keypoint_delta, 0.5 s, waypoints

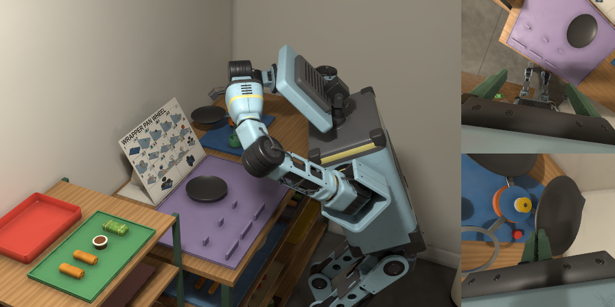R 89 1187 2336, -9 77 63, -14 -64 76, 4. L 29 927 1604, 0 100 0, 10 0 99, 110. Base. Camera 2193, 0 54 84, 100 0 0

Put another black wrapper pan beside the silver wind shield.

R505515552512495507516501501 L500499499502501499501501499 B500500500
